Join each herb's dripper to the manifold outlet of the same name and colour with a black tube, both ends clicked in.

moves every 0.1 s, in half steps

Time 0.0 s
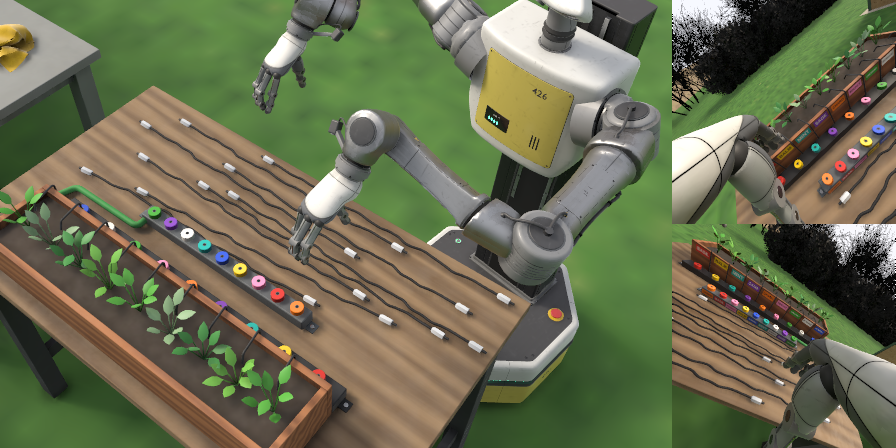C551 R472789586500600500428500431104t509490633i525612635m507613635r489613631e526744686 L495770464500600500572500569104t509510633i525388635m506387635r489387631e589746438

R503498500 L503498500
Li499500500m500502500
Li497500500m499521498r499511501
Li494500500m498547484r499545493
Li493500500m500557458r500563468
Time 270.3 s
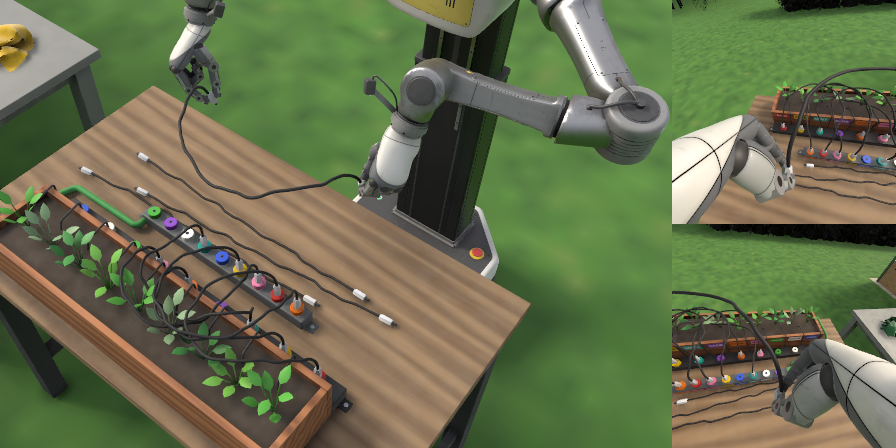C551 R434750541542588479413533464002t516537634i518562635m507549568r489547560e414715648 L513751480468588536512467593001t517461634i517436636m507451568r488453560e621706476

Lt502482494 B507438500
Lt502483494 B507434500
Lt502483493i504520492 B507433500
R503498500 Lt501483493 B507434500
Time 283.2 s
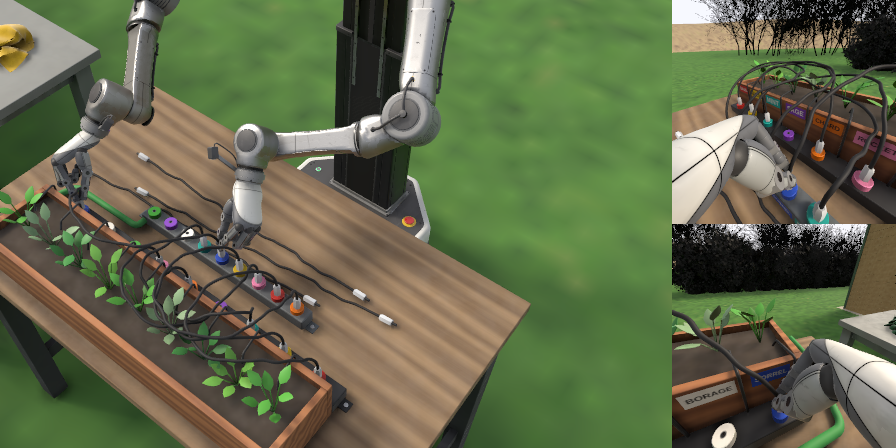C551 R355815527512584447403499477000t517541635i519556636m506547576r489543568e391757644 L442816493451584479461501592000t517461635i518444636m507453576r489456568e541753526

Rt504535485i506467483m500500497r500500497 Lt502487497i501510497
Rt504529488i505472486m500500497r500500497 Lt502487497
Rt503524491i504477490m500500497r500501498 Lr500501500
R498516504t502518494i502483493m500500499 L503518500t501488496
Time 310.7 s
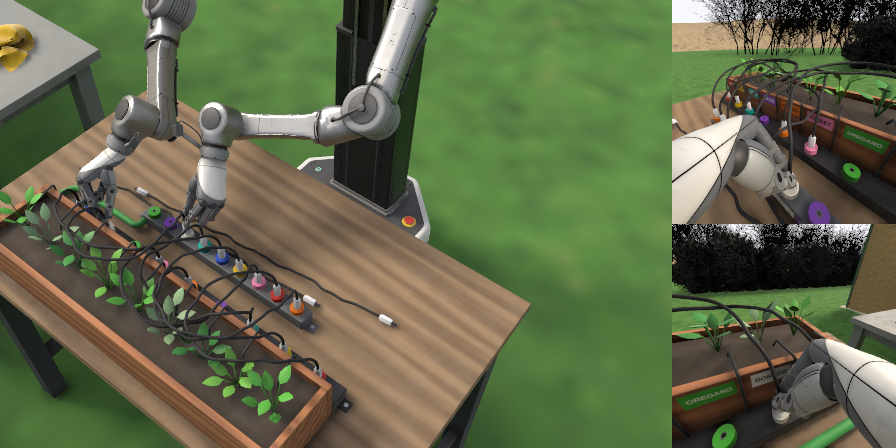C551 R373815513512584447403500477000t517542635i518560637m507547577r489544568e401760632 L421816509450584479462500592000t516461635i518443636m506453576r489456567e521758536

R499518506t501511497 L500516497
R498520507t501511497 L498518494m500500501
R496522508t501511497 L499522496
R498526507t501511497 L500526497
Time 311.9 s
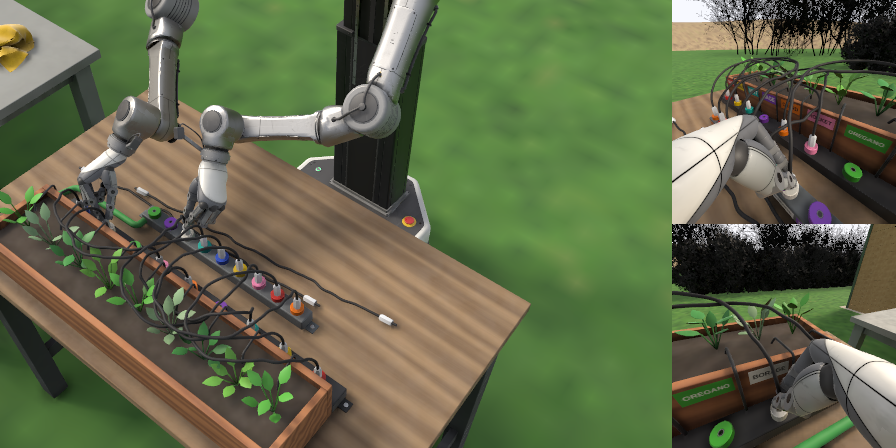C551 R373817514512584447403499477000t517543635i518560637m507547577r489544568e401761633 L421817509450584479462500592000t516461636i518443636m506453577r489456568e521759537

R498524504 L499522498
hold
hold
R500510503 L502508499
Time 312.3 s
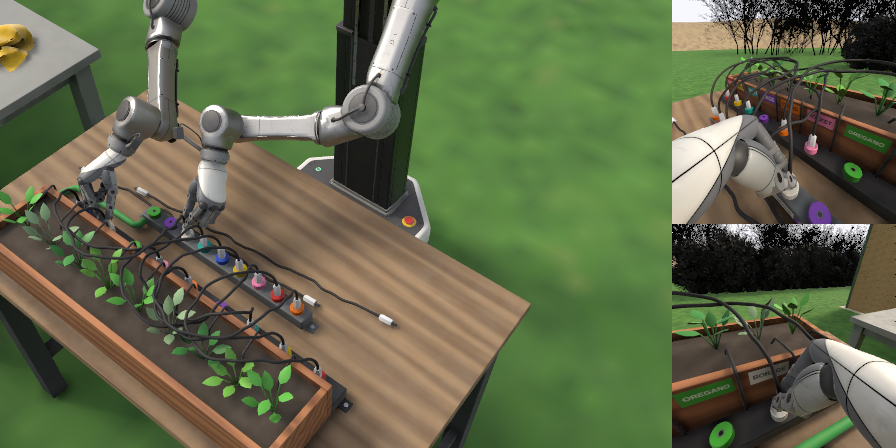C551 R373817514512584447403499478000t517543635i518560637m507547577r489544568e401760633 L421817509450584479462500592000t516461636i518443636m506453577r489456568e521759537

R501498502 L503496500e500492493
R500494500t501511497 L501492502
R501492502t501511497 L501492502t502487496
R502492503t502512496i502486495 L502492503t502486496i502511496
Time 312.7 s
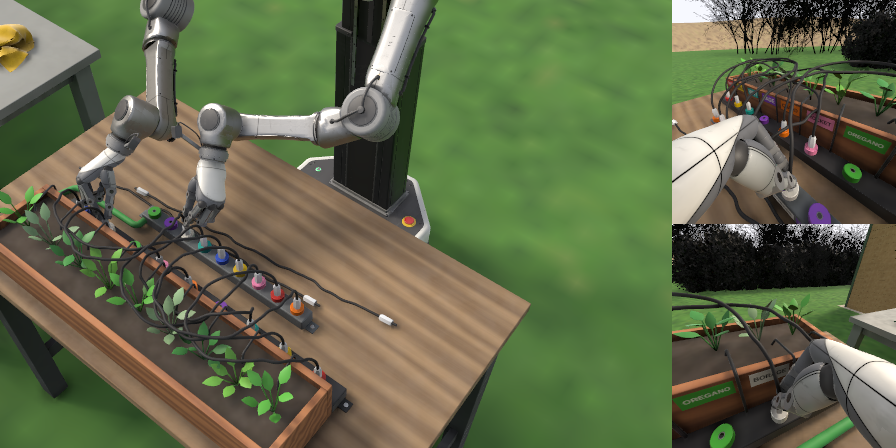C551 R373816513512585448402500478000t517542636i518560637m507547577r489544568e400760633 L421816509451585480462500592000t516462636i518443636m506453577r489456568e522758535

Rt502514496i502484495m500500499 Lt502485496i502513496m500500499
Rt502515495i502483494r500500499 Lt502482495i502514495r500500499
Rt502515495i502481494m500500498r500501498 Lt503481494i503516494m500500498
Rt502517494i503480493m500500497r500501497 Lt502480493i503518493
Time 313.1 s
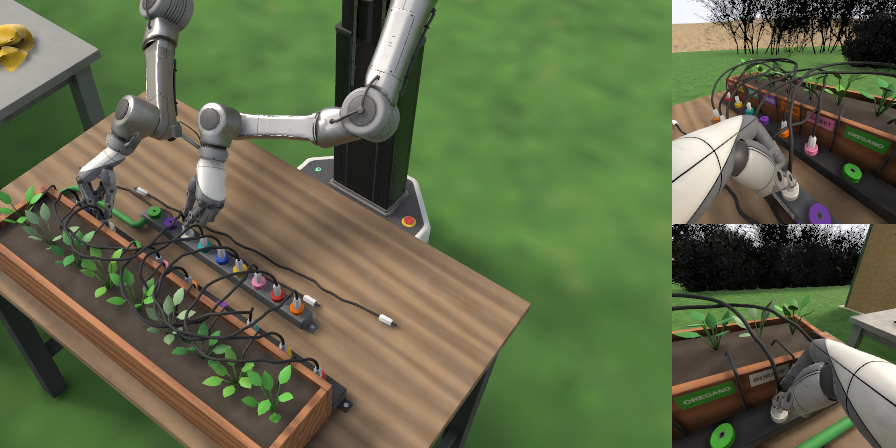C551 R373816514512585448402500478000t517543635i517560637m507547576r489544567e400760634 L421816509451585480462500592000t517461636i518442636m506453575r489456567e522757535

Rt502518494i503480493m500500497 Lt502479493i503519492r500500499
R502496503t502519493i503478492m500500497r500501497 Lt503478493i504521492
Rt503520492i504477491m500501497 Lt503477492i504522491
Rt503522492i504476491r500501498 Lt503477491i504524490m500500499
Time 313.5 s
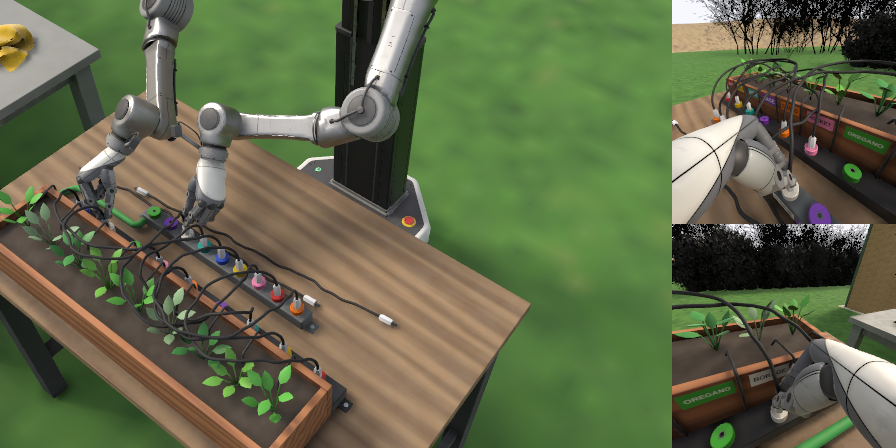C551 R373816514512585448402500478000t517543635i518560637m507548571r489545563e400760634 L421816509451585480462500592000t517460636i518442636m506453575r489456566e522757535

Rt502522491i503475490m500501498r500500498 Lt503475491i504524490r500500499
Rt503524491i505475490r500500498 Lt503474490i505525489
Rt503525490i505474489m500500498 Lt503473489i504526488
Rt503525490r500501499 Lt503472489i505527488m500500499r500499499
Rt503525490 Lt503471488i505529487
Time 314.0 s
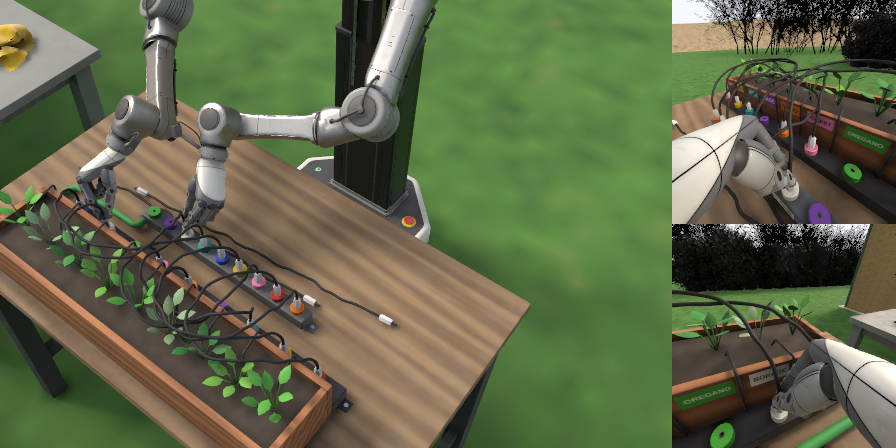C551 R373816514512585448402500478000t517543635i517559637m507548569r489546561e400760634 L421816509451585480462500592000t517460636i518442636m506453574r489456565e522757535

Rt503525490 Lt503470488i505530486
Rt503525490 Lt504469487i506531486m500499499
Rt503525490 Lt504468486i506531485r500500499
Rt503525490m500500499 Lt504467485i506532484
Rt503525490 Lt504465484i506533483
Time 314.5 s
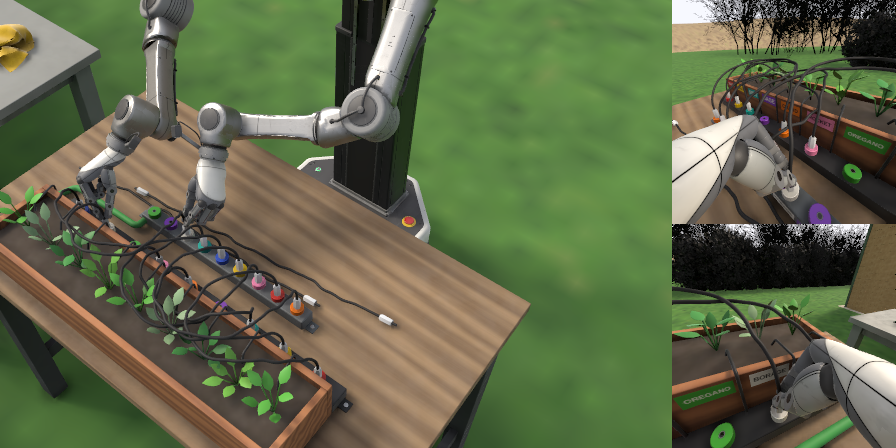C551 R373816514512585448402500478000t517543635i517559637m507548568r489547561e400760634 L421816509451585480462500592000t517460636i518442636m506452572r489455564e522757535

Rt503525490 Lt505465484i507534482m500500499
Rt503525490 Lt505464483i507535481r500500499
Rt503525490 Lt505463483i507536481
Rt503525490 Lt505462482i507537480
Rt503525490 Lt505461481i508538479m500500499
Rt502521492i504477491m500500501 Lt505465484i507534482m501500500
R503498500t501508496i502490496m500499506r500498504 L503496500t502482492i503517492m500501504r500501503
Rt499494499i500505499m500498509r500497508 Lt499502497i499496498m500500507r500502507
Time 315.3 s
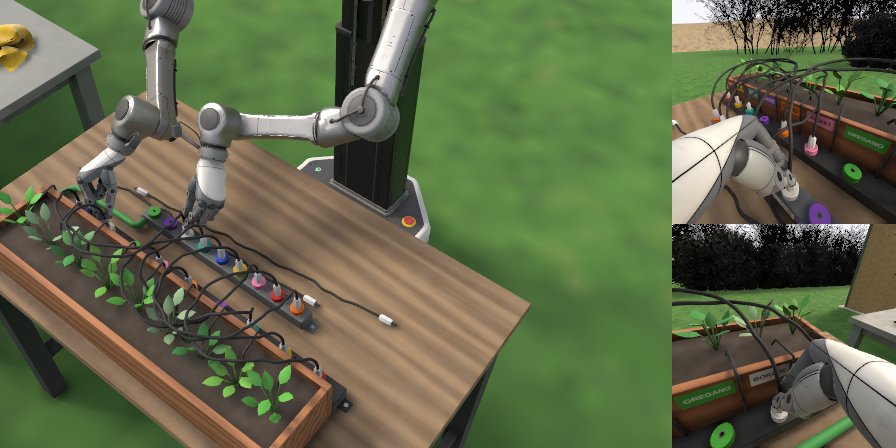C551 R373816513512585448402500478000t517542635i518560637m507547571r489545563e400760633 L421816509451585480462500592000t517460635i518441636m507453573r489456565e522757535

Rt498488499i498510498m500500507r500499507 Lt499509499i499488499m500500507r500502507
R502492503t498488499i498511498m500501505r500499506 L506492501t498510499i498487499m500500505r500500505
R501488509t499492500m500500502 L510488503m500500502
R497478517t500498500i500503500m500500502 L516478508t499503500i499497500m500500501
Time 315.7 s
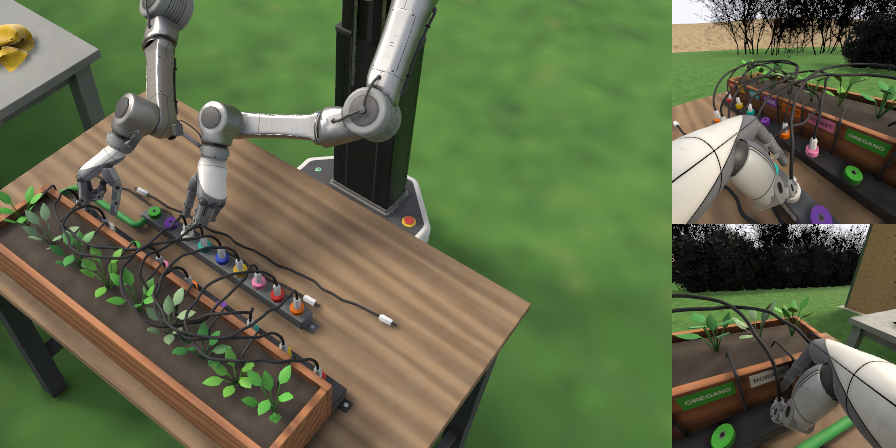C551 R373814514512585448402500478013t515530634i516571634m507547578r489543571e400760634 L422814509451585480462500592012t515470634i516429635m507453580r489456571e522757535

R494460526i500500501m500500502r500500501 L524460512t500500501i500499501
R491438539m500500502 L536438516i500500501e532488476
R490418551 L547416520i500501500e539480469
R490406557 L555408522e541478468
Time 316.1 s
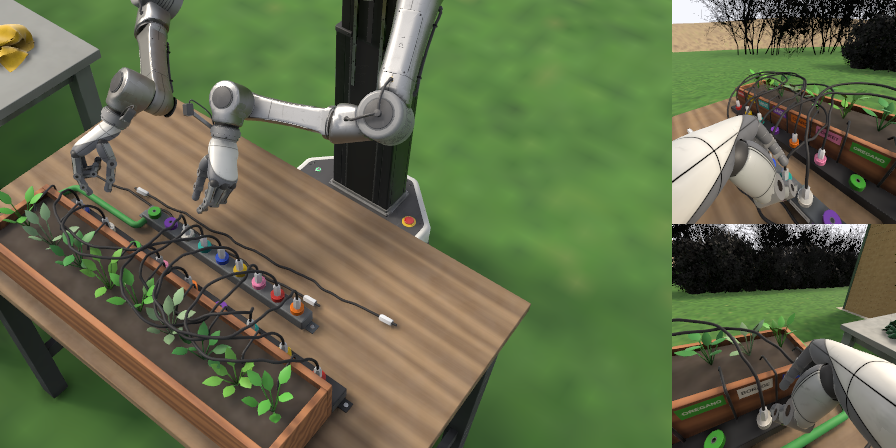C551 R371801523511585448402500478012t515531634i516571636m507547580r489544571e393758643 L430800512451585480462500592012t515469635i516429635m507453580r489456571e529755530

R491404559e449468549 L558408522500502497500e539478472
R498416556508496504500i500499500 L557426510499504491500t500497500i500501500e534476472
R509430550514492509500t500507498i501492498m500500499r500500499 L560456494499506481500t501491498i501507499m500500499r500500499e534472472
R522446544519488516500t500501500i500498500m500500501r500500501 L560486476498510474500t500498500i499500500m500500501r500501500e534470472
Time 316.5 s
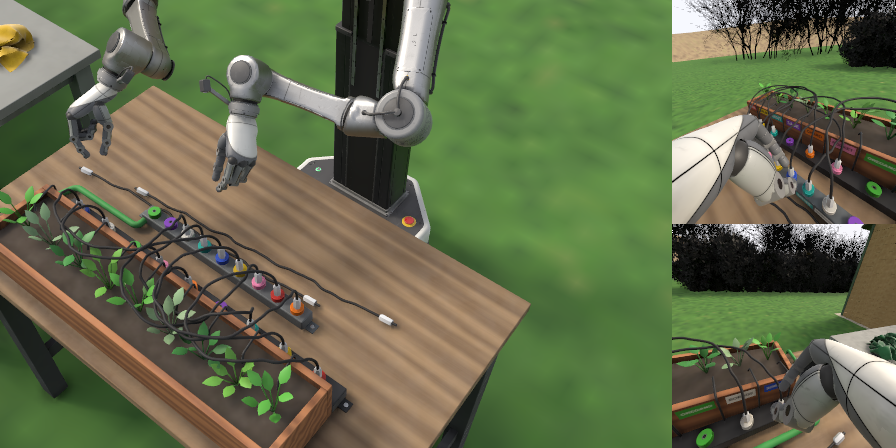C551 R371785534509588453403497475006t516534633i517566635m507547580r489544571e384752652 L442788513458589481465504594005t516464634i517434635m507453579r489456571e538750524

R531458539525484521500t500504499i500495499m500499500r500500499 L561508465499514468500t500502500i500499500m500500501e534468472
R537466537529482523500t501512497i502488496m500500497r500500497 L562520460499516464500r500500501e533466474
R538472539529482523500t500499500i499500500m499500500r500499500 L562522460497516462500e530466476
R541480539529482523500t499495502i499507502m500500501r500500501 L562522462497514462500e525466477
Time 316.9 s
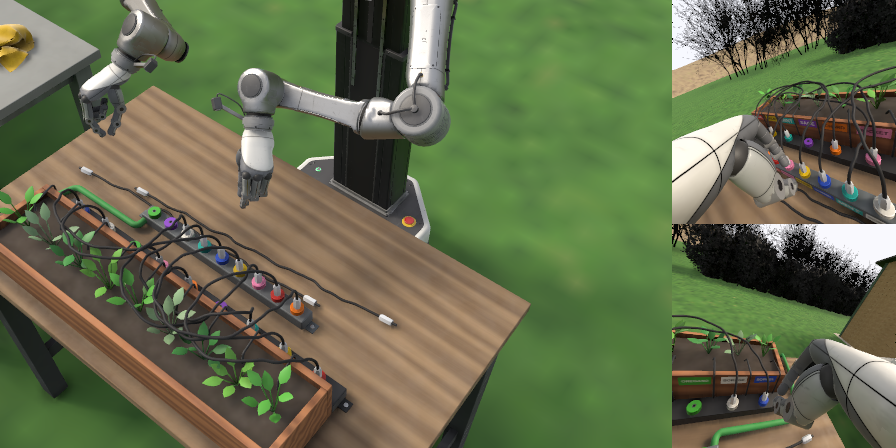C551 R378779543498596471408487462000t517538632i517562634m506547579r489543570e379745653 L455793505479596483478513597010t516468634i517431635m507453581r489457572e545744519

R542484541529484523500r500500502 L560522464497514465500e525468480
R543486543529484523500 L559522462499516464500e524470482
R543488543529484523500 L561524461499516464500e521472485
R541494539529482523500 L561522461499514464500e518472484
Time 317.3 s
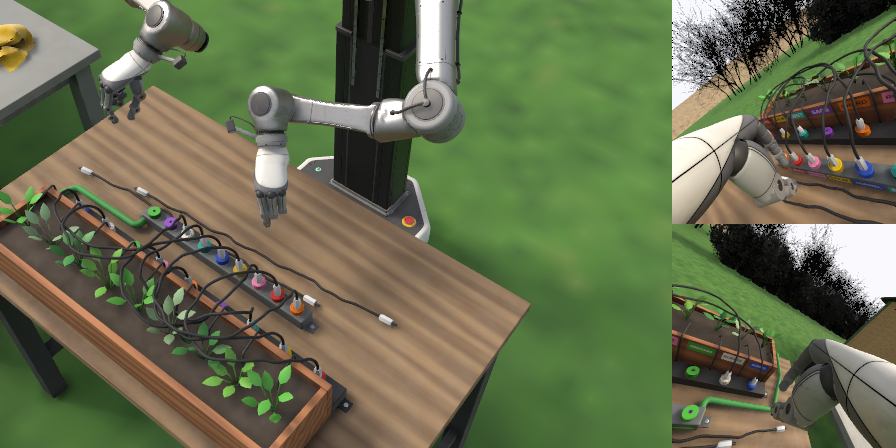C551 R385776552484598490416481449009t516533634i517568636m507547580r489543571e377742651 L469798496503598482493518598010t516468634i517431635m507453581r489457572e551737515

R537502530529482523500 L560524464497514465500e515474487
R530516520530484525500 L560524464497516465500
R521532505529484523500 L562524462499516464500
R514546495529484523500 L559524462499514464500
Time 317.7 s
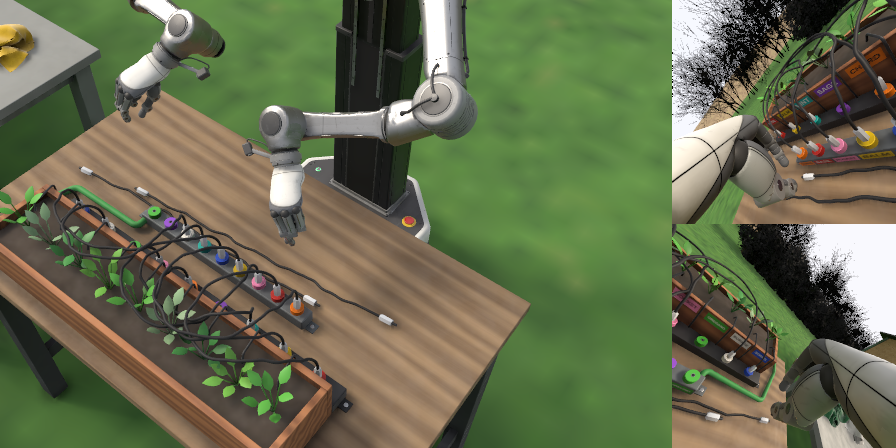C551 R390781555467594507427479435009t516533634i517568636m507547580r489543571e377740645 L482803488526594479509519598010t516468634i517431635m507453581r489457572e555732513

R506554488528484524500 L559526462497514465500
R505558486528482524500 L560528464497516465500e505484494
R504560485526482523500 L561526465497516462500e502484493
R504560485526484523500 L561524465497516462500e502490496
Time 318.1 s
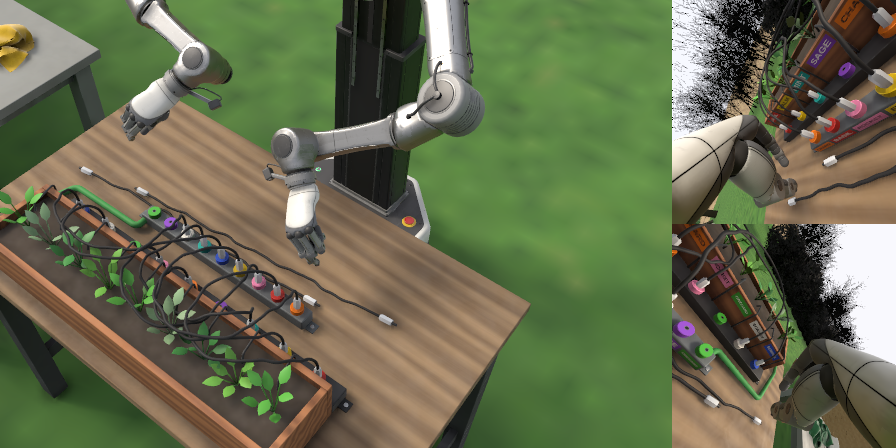C551 R390793553450584520439482423009t516533634i517569636m507547580r489543571e381741637 L495809480547584473525517595010t516468634i517431635m507453581r489457572e557729511

R505560486526484523500 L560526466497514465500e503494498
R505558486526484523500 L560528464497514465500e502496499
R505560486526482523500 L560528464497516465500e502498499
R502562486526482523500 L563528464499516464500e500500500
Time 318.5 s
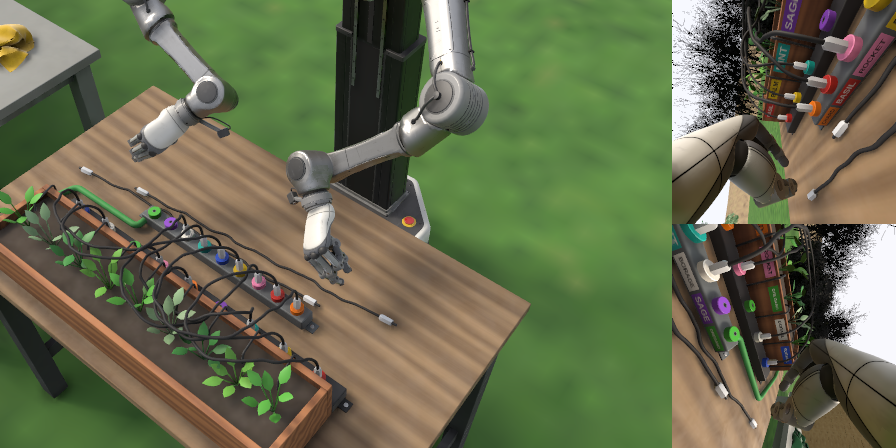C551 R390805549434569529451489413009t516533634i517569636m507547580r489543571e388743628 L509815471563569465539510592010t516468634i517431635m507453581r489457572e558728511

R503562488525484521500 L562528467499516464500
R503560488525484521500 L562526467497514465500
R505560489525484521500e546518461 L562528467497514465500
R503552490521484519500e542514467 L553524471498514470500
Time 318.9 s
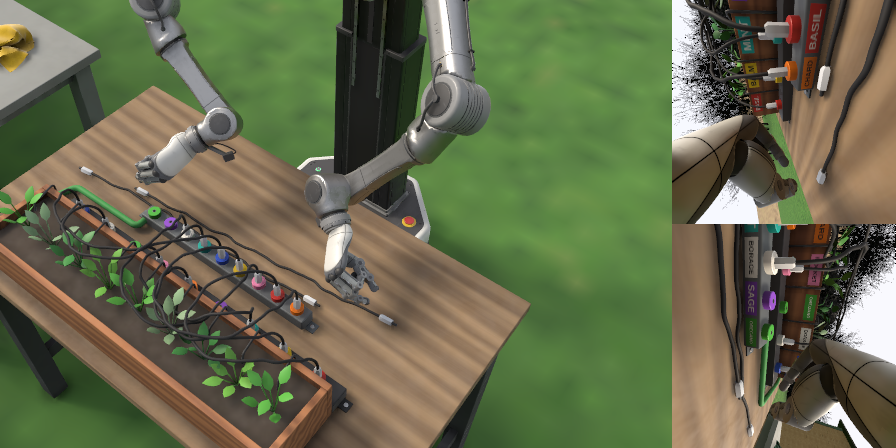C551 R390818546420551532462500407009t516533634i517569636m507547580r489543571e397747620 L522820463575551457549500587010t516468634i517431635m507453581r489457572e559730512

R501538494515488514500 L537516480499510478500
R500522497509494509500 L522506489499506488500
hold
R500500503500498500500 L501498502
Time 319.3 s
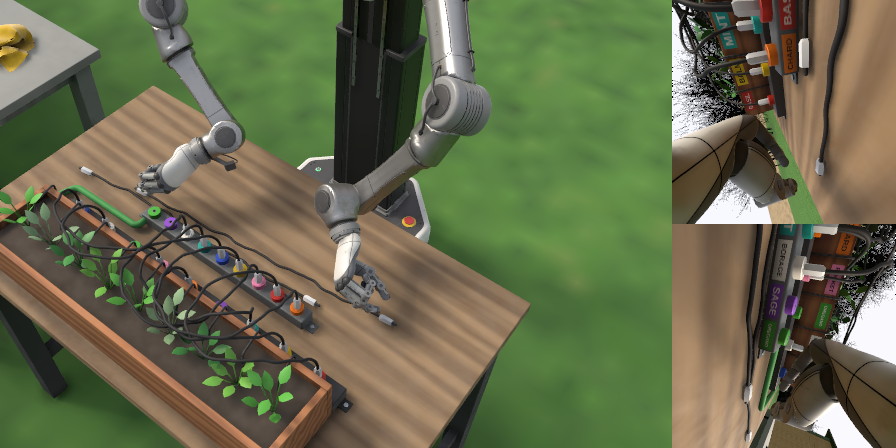C551 R390822545416544532466503406009t516533634i517569636m507547580r489543571e402749617 L527822461577545454553497585010t516468634i517431635m507453581r489457572e560730512

L500498503500500500500
hold
hold
L498496504
R498498504 L496496505
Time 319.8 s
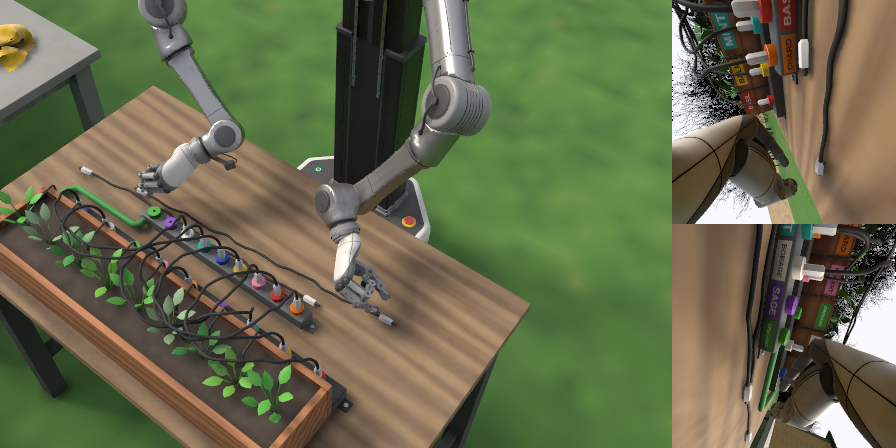C551 R390822545416545531467503406009t516533634i517569636m507547580r489543571e402749617 L526822461577545454553497585010t516468634i517431635m507453581r489457572e560731512

hold
hold
hold
R490528510 L506508501
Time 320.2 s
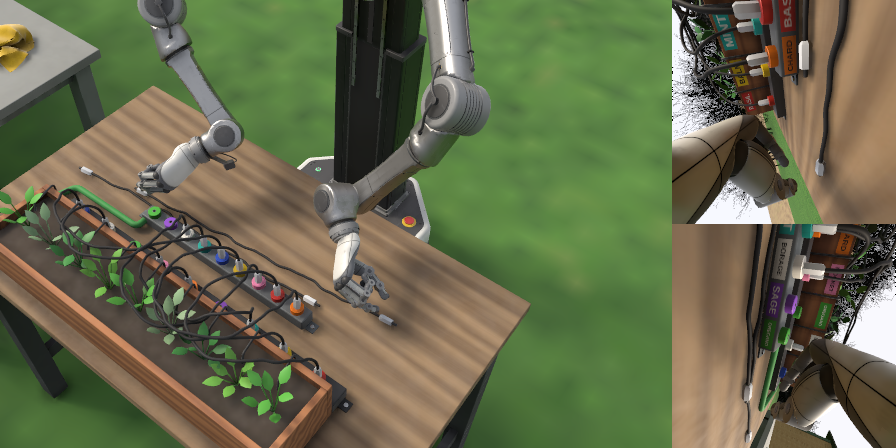C551 R390822546416545531467503406009t516533634i517569636m507547580r489543571e401749617 L526822461577545454553497585010t516468634i517431635m507453581r489457572e559731512

R480554517 L509520499
R483556517502500499500 L510526497
R491536509500504500500 L510526497e488518507
R502520506500522500500 L512524499
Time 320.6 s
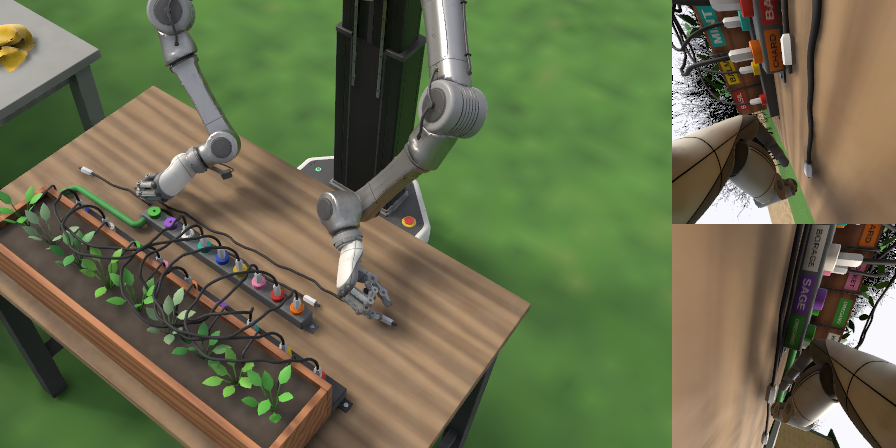C551 R387832548417545534464504407009t516533634i517569636m507547580r489543571e406754619 L528828460577544454553497585010t516468634i517431635m507453581r489457572e559734514

R508508507500538500500 L509522499
R511502512500534500500e553514474 L507520500
R512500516500522500500e533506484 L504514499
R510500517500520500500 L501512502
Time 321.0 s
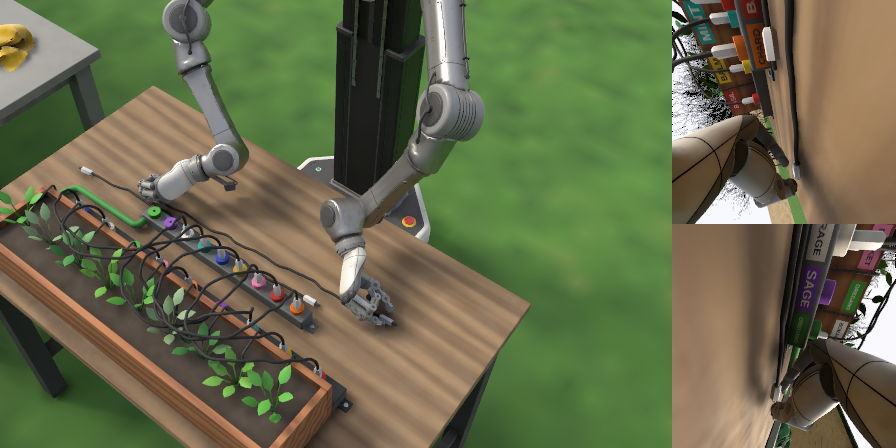C551 R389833551426544551445504417009t516533634i517569636m507547580r489543571e415757615 L530832459577544454553497585010t516468634i517431635m507453581r489457572e558737515

R509502519500520500500 L500508503
R505506511500514500500 L499506506
R501510504 L500504503
R498508497 L498508501
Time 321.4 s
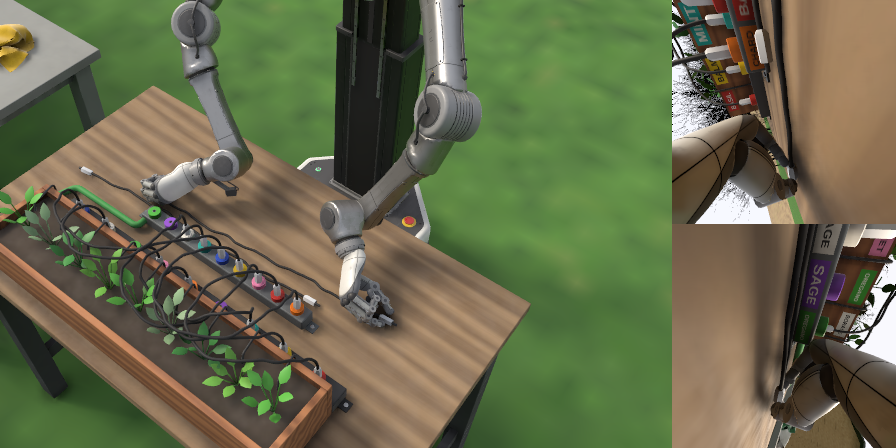C551 R390835552431544557438504422009t516533634i517569636m507547580r489543571e420759613 L530834459577545454553497585010t516468634i517431635m507453581r489457572e557738516

R494506495 L500512500
R496502495 L498510501
R499504498t501503500i500499500 L498504501t500498500
R498504501t501506500i500497501 Lt501495500i500503500
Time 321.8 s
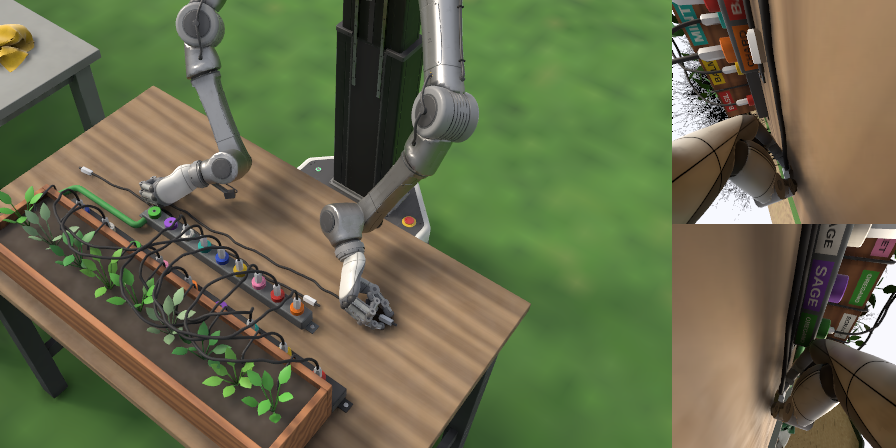C551 R389835551431544557438503422006t516534635i517566635m507547580r489543571e423759612 L530836459577544454553497585009t516467634i516432635m507453581r489457572e556740517

Rt501506500i500497501
Rt500501500 Lt501496500
Rt501511496i502491496m500500499r500500499 Lt501496500i501504500
Rt502522492i503481492m500500497r500500497 Lt500501500
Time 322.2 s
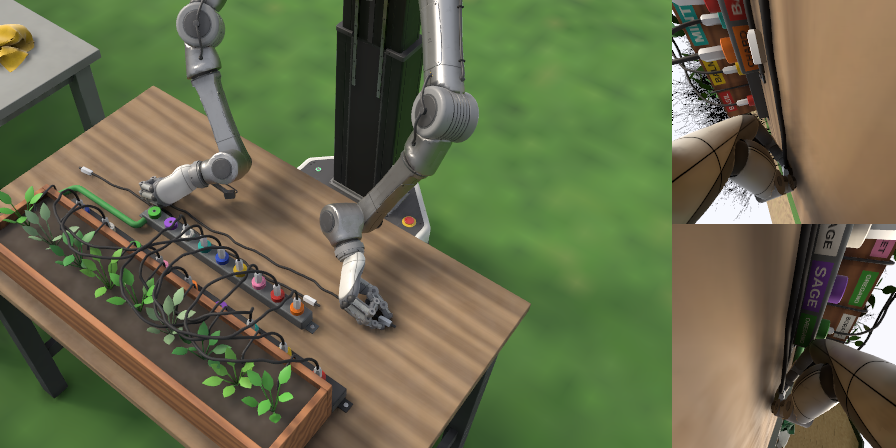C551 R389835551431544557438503422002t516537634i517565635m507547580r489543571e423759612 L530836459577544454553497585004t516463635i516433636m507453581r489457572e556740517

Rt503529488i505473487m500500496 Lt501495499i501505499m500500499
Rt502526489r500500497 Lt501484495i502515495m500500497r500500497
Rt502526489m500500497r500500497 Lt503474490i505524490m500500496
Rt502525490m500500497r500500497 Lt503474488i505527488r500500497
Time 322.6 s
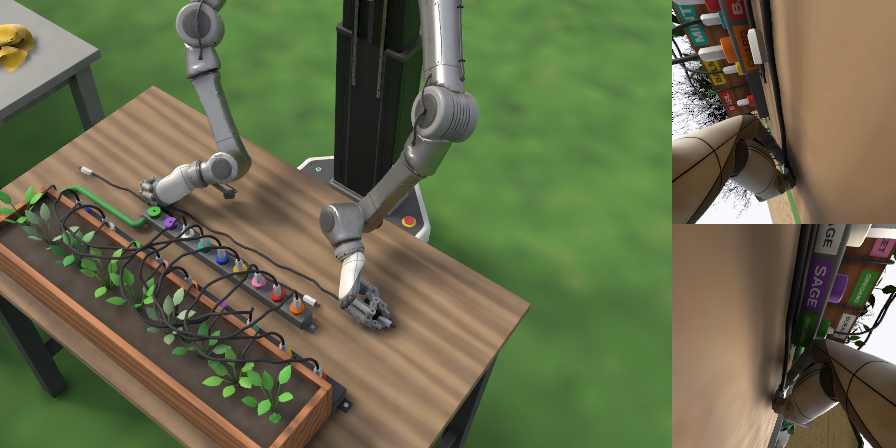C551 R389835551431544557438503422000t517539634i517564635m507547575r489543566e423759612 L530835458577544454553498585000t517460634i519434636m507452577r489457569e556740517

R504504505t502525490m500500497r500500497 Lt503474489i505528488m500500497r500500497
R505494504t502525490m500500497r500501497 L496496508t503475490m500500497r500500497
R506480501t502525490m500500497r500501497 L496478508t502475490i505528488m500500497r500500497
R507462500t502525490i504472488m500500497r500501497 L491458509t502478491i505524490m500500497r500499497
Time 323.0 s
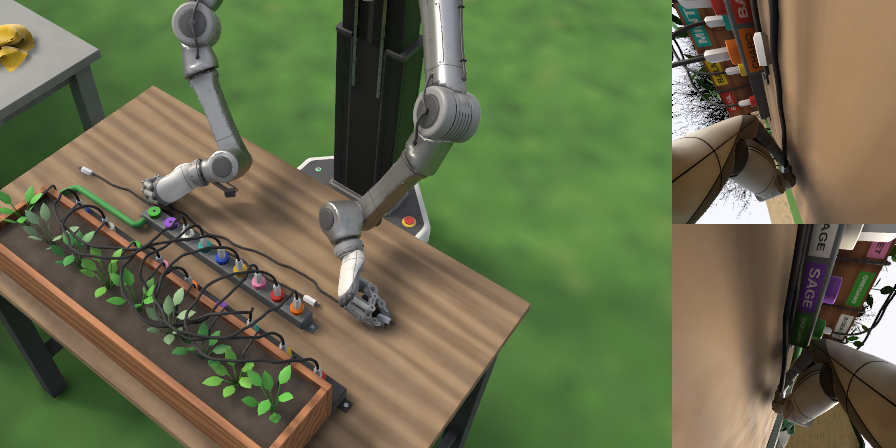C551 R390833551431544557438504422000t517539634i519564635m507547571r489544563e421759612 L529833459577545454553497585000t517460634i518435635m507452574r489456565e557739516

R509446499t501518494i502480492m500500497 L490446510500498500500t501486495i503516494m500500497r500499497e504464482
R507450500t501514495i501483494m500501497r500501498 L491450511t501489496i498514495m500500497r500499497
R506464501t502518493i503481492r500502499 L494462509t502485495i494516494m500500497r500499497
R503482500t502517494i503483493 L496480505t503481493i500518493m500500497
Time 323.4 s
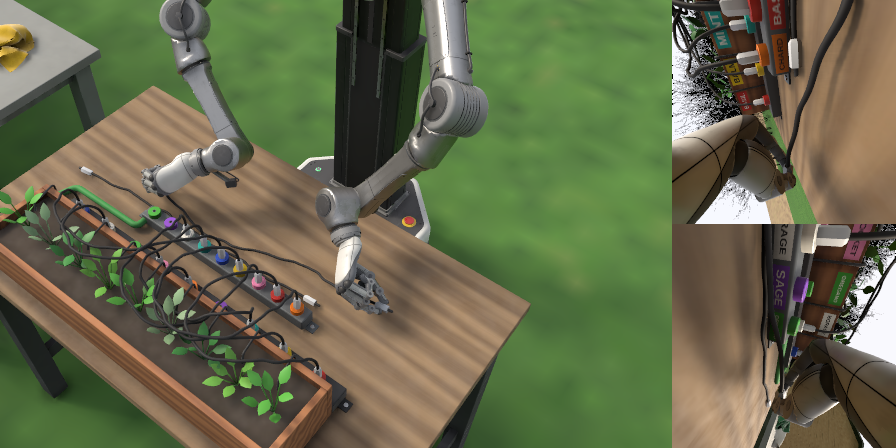C551 R391825550431545557438504422002t516538634i518563635m507548568r489546560e414755613 L527824461577545454552497585000t517461634i518436635m507452570r489455561e559733513

Rt501512497i502488496m500501499r500501499 Lt502488496i500511496m500499497r500499498
R501498502t501512496 Lr500498499
Rt501512496
R500496503t501515495i502486495 L500494503t502486495i502513495
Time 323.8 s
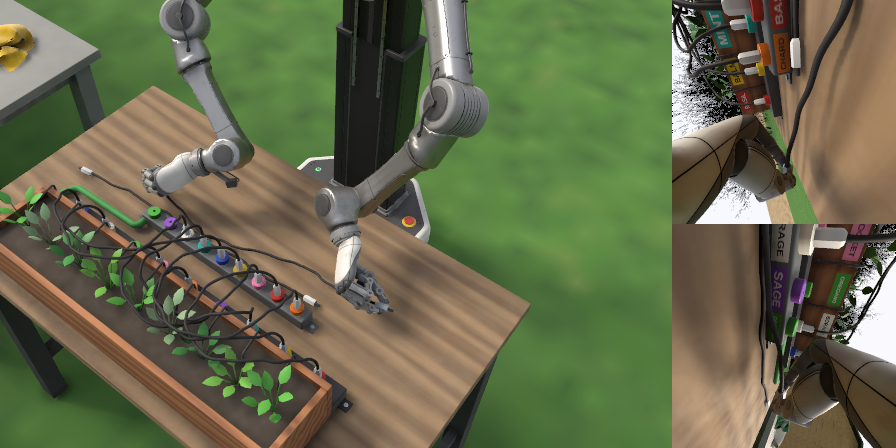C551 R392824550431544557438504422002t516538634i517564635m507549567r489547560e414755612 L527824461577545455552496585001t517460634i517436635m507451567r489453560e559732513

R498488504495502496500t502518494i503482493r500500501 L493482508502498503500t503483494i503517494
R499476506491506491500t502518494e474484502 L487464512505496511500t503482494
R496458508487510485500t502518494 L475436520509492519500
R494442509482514479500t502520493i504479492 L464414529513488525500i503517493e523440481
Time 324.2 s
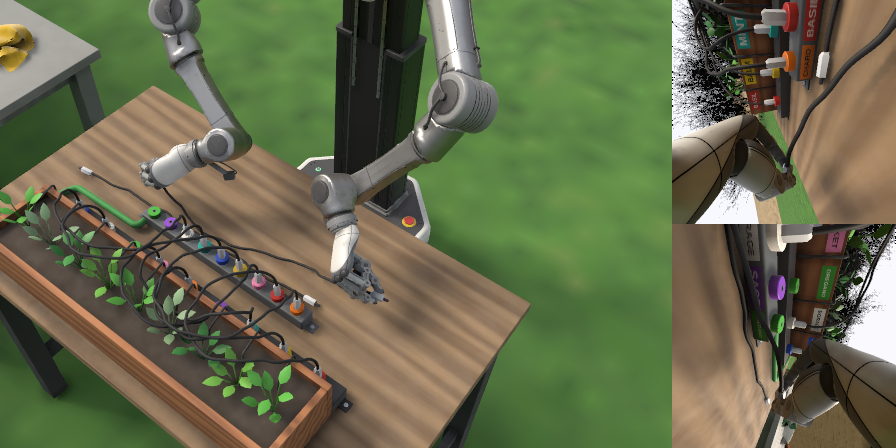C551 R391819550437554557434503425002t517538634i517563635m507549567r489547560e409752614 L523816464574554460549497587000t517460634i517435635m507451567r489453560e562727511

R493434515478516476500t503524490i505476489 L451404538516486528500t504478491i504522491e519434481
R496432518477516475500t503528488i505472487 L443404544517486530500t504474489i505526489e514442485
R494434522477516475500t504532485i507469484 L438408548517484530500t505471486i505529486e506452488
R492432523477516475500t504535483i507466482 L438412550517484530500t505467484i506532484e500458490
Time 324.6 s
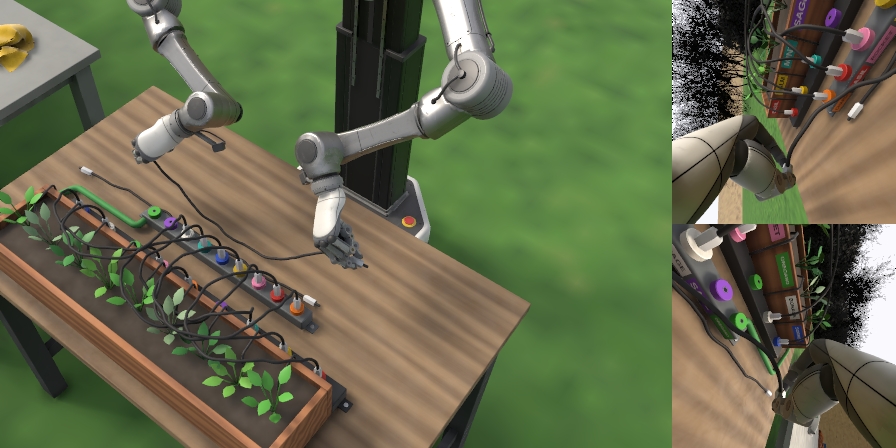C551 R391806553455573551427504432001t517539634i517563635m507549567r489547560e396748622 L511798473564573474541496591000t517459634i517436635m507451567r489453560e566714508

R492434523478516476500t505539480i508463479 L436412551516486528500t506464481i508535481e496460491
R493434525478516476500t505538480 L436414551517486527500t506463480i508537479e491464491
R495436524478516476500t505538480 L434414553518486529500t506463480e490468493
R493438525477516475500t505538480i508462478 L433416554517484530500t506463480e487468492
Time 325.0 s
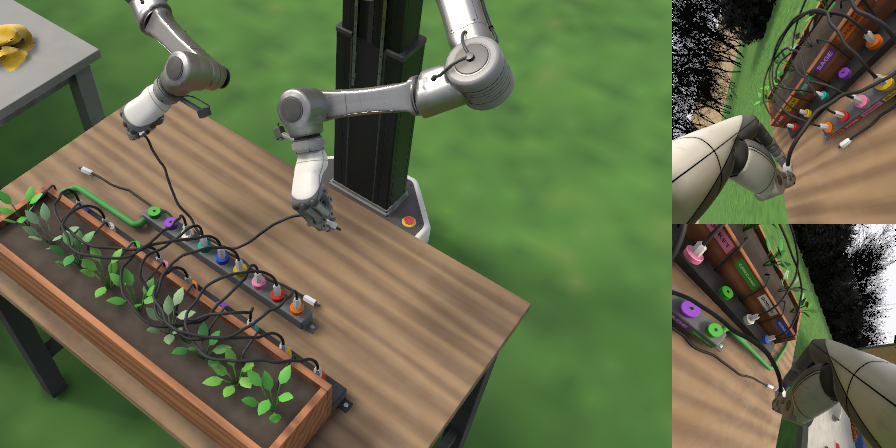C551 R391793557475587541421506439000t517539634i517563635m507549567r489547560e387746632 L498781484548587489533493594000t517459634i517436635m507451567r489453560e566706506

R493436525477516475500t505537480 L431422555517484530500t506463480
R494438526478516476500t504537480 L428432557517486530500t506463480
R493436525478516476500t504537481 L423444561518486529500t505466483i507535482
R492438526478516474500t504537481e473484542 L420454563518486529500t504470485i506532484
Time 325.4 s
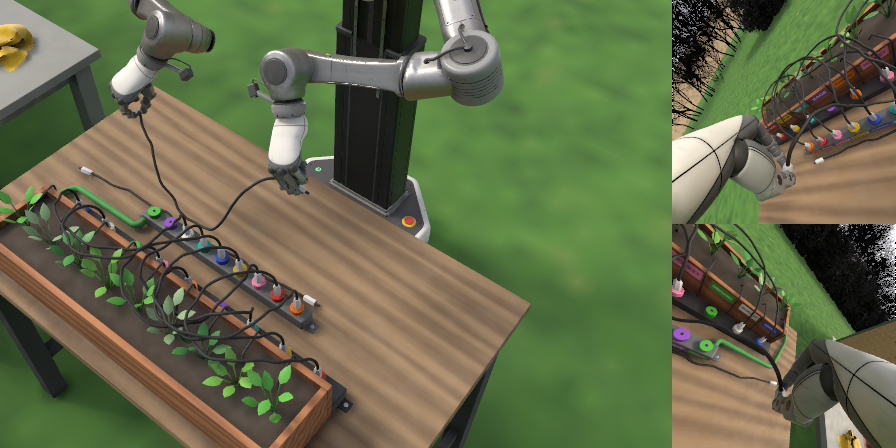C551 R390780562495596527416511447000t517539634i517563635m507549567r489547560e382746642 L482768496529595505525488596000t517459634i517436635m507451567r489453560e562703505

R489440525478516474500t504537481e459460545 L417462566517486530500t504473488i506528487
R486440528477516475500t504537481e451444548 L415466567517486530500t503480492i504522491
R483442527477516475500t504537481e450440556 L416468568517486530500t504476490i505526489
R480442530477516475500t504537481e452434563 L416466568517486530500t504472487i505529486
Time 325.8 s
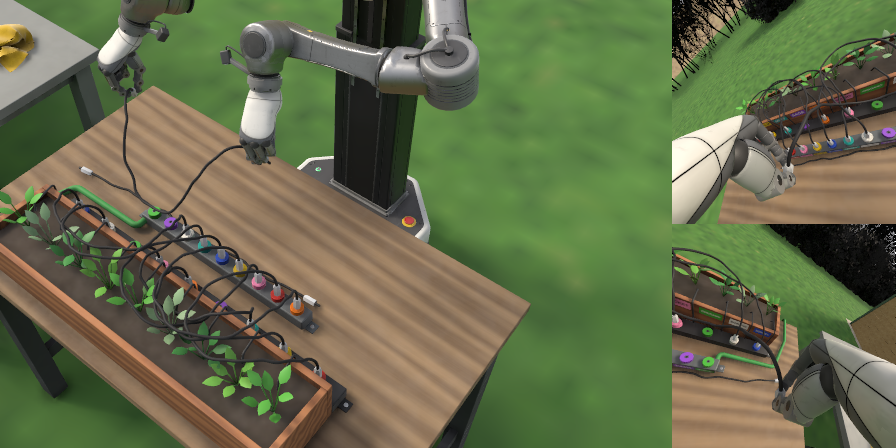C551 R388768566515598510413518454000t517539634i517563635m507549567r489547560e373736653 L463762511507598518519481596000t517459634i518436635m507451567r489453560e553705505

R477444529477516475500t504537481e461440568 L416466568515486531500t505468485i505533483
R474446529477516475500t504537481e475460570 L418468567516486533500t505465482i507536480
R472448530477514475500t504537481 L418468567518486531500t506463480i508538478
R472450530477514475500t503531486i506468484r500500499 L418470564517486530500t506463480i508537479e443524510
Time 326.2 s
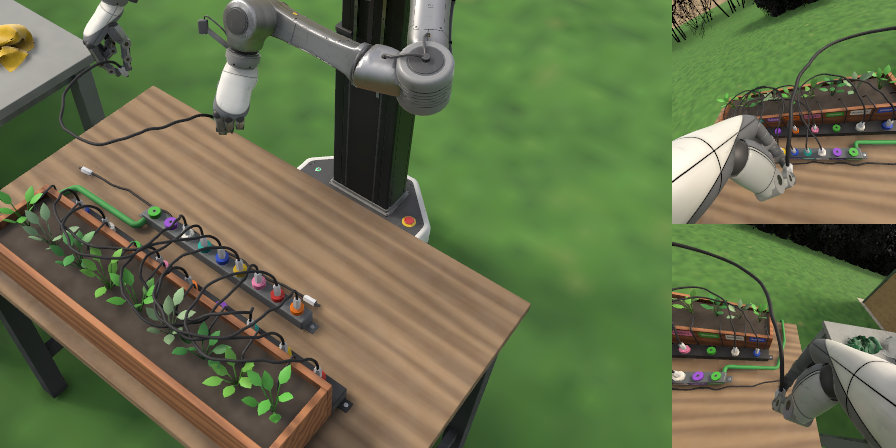C551 R383757571532594491412526460000t517539634i517563635m507549567r489547560e367727668 L444755525484594530514472595000t517459634i517436635m507451567r489453560e542709506

R471458521479514478500t502523491i505475489m500500499r500501498 L418476550513488528500t506463480e444524511
R473470507484512482500t501516495i503481493 L420486529507488527500t505464481e448526513
R477492482489508488500t501517494r499500500 L422500495501490522500t505464481
R482512459494504495500t501518494m500500501r500500501 L425514461493492518500t505464481
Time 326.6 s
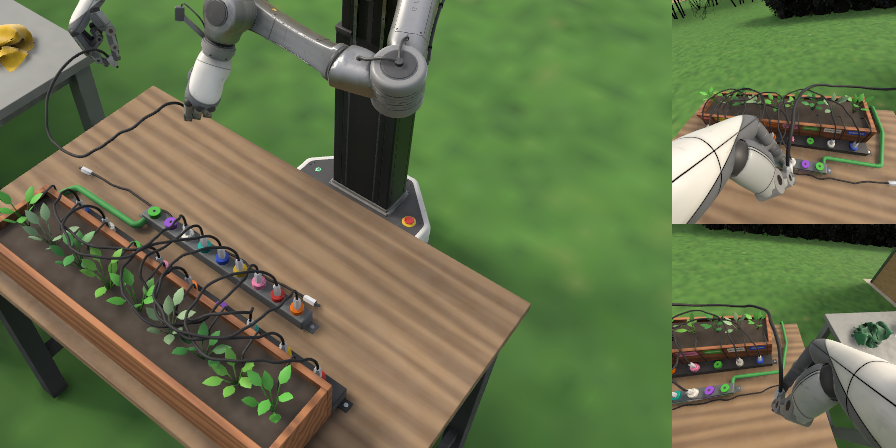C551 R377753570542588479413533464002t516538634i517563635m507549566r489547559e367727676 L426753529466589531511471595000t517459634i517436635m507451567r489453560e531714508

R484526445t501519494i503482493e512528452 L424526437488492514500t505464481
R485534442500500500500t502523491i504478490r500500501e516534447 L425536428485492513500t505464481
R490544448t502527489i505474488 L429548433485490513500t505464481
R494552458t503530486i506470485 L438562442484490512500t505464481
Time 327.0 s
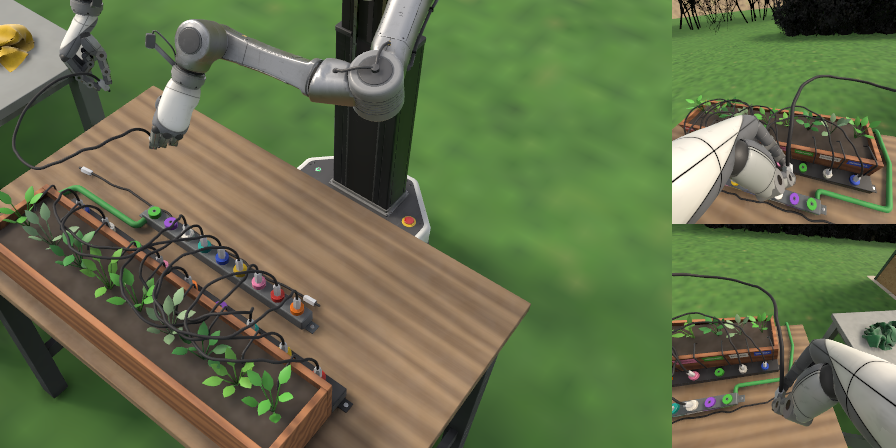C551 R374761559543588479413534464001t517538634i517563635m507549567r489547560e369733667 L409762515457588521507480598000t517459634i517436635m507451567r489453560e522719512

R500558466t504534484i507467483 L445578451482490513500t505464481i508538479e462546530
R502564472t504537481i508464479 L452590458482492513500t505464481e465552533
R506568474t504538480i508462478 L457598465482492513500t505464481e467560539
R504566475498500501500t504538480 L462602468482492513500t505464481e464564546
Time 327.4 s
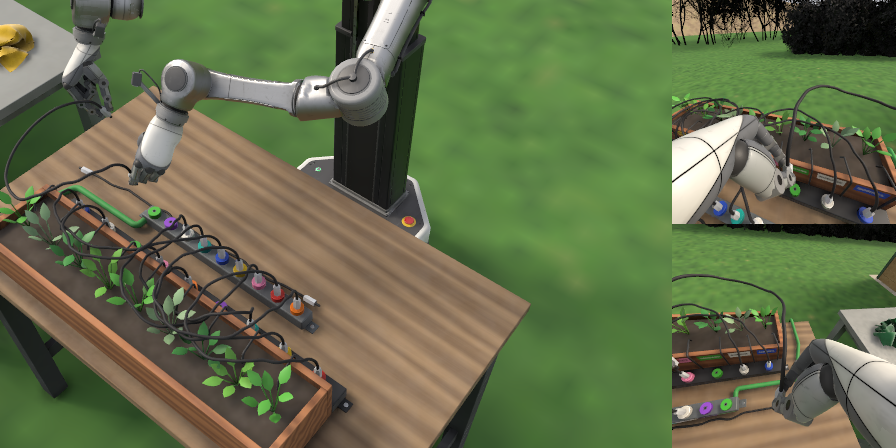C551 R374775553543588479413534463000t517539634i517563635m507549567r489547560e373739662 L398780506450586509503491600000t517459634i517436635m507451567r489453560e514729519

R501560477t504538481 L468602474484490512500t505464481e465562550
R500552480t504537481 L476596478484492512500t505464481e469560552
R498540484t504537481 L485588483485492511500t505464481e475558550
R498528487t504537481 L493580488487492509500t505464481e479552550
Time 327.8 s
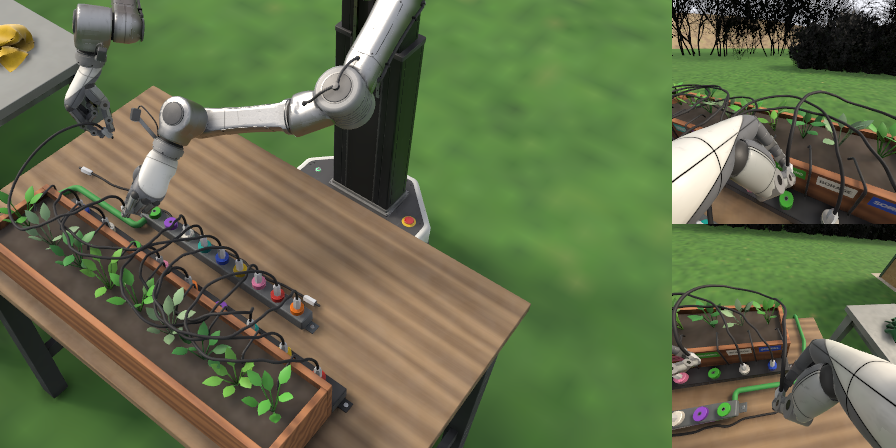C551 R373785548543588479413534463000t517539634i517563635m507549567r489547560e376744659 L392799501443582498498500600000t517459634i517436635m507451567r489453560e508741528

R497518492t503535483i507465480 L500560490489494508500t505464481e483538537
R498510494t502527488i505471486m500500499r500500499 L502540493492496506500t505464481
Rt501519493i504479491 L505520496t504467483i507535481
Rt501517494i503481493 L504506499498500501500t503474488i505529486r500500499
